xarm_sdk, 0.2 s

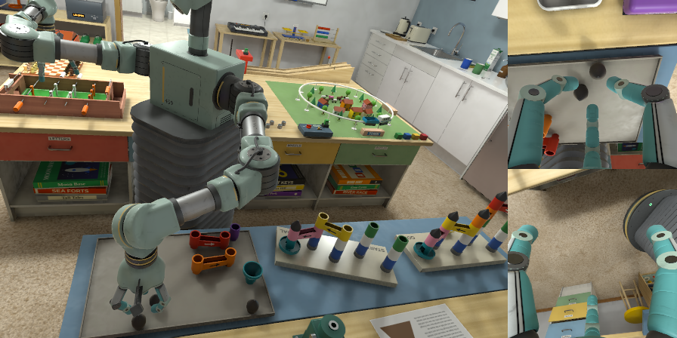R 165 -588 248, 0 0 -100, 0 100 0, 142, tips 0 -82 147, 71 41 147, -71 41 147. L 599 340 98, -1 0 -100, 94 -34 -1, 43, tips 0 30 146, 26 -15 146, -25 -14 146. Base. Camera 906 669 777, -76 -33 -55, -50 85 17
right.set_servo_cartesian([164.5, -588.5, 247.8, -180.0, -0.1, 180.0])
right.set_gripper_position(850)
right.move_thumb(0.0, -81.8, 146.7)
right.move_index(70.7, 40.8, 146.7)
right.move_middle(-70.7, 40.8, 146.7)
left.set_servo_cartesian([599.3, 339.5, 98.2, -179.5, 0.4, 70.3])
left.set_gripper_position(256)
left.move_thumb(0.0, 29.8, 146.4)
left.move_index(25.5, -14.6, 146.4)
left.move_middle(-25.3, -14.4, 146.0)
base.move(0.0, 0.0, 0.0)

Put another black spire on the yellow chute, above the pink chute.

right.set_servo_cartesian([164.4, -588.3, 247.9, -180.0, -0.1, 180.0])
left.set_servo_cartesian([609.5, 330.4, 95.5, -179.8, 0.3, 70.3])
left.set_gripper_position(257)
left.move_thumb(0.0, 29.3, 146.4)
left.move_index(25.5, -14.5, 146.3)
left.move_middle(-25.2, -14.4, 146.0)
base.move(-0.1, 0.1, 0.0)
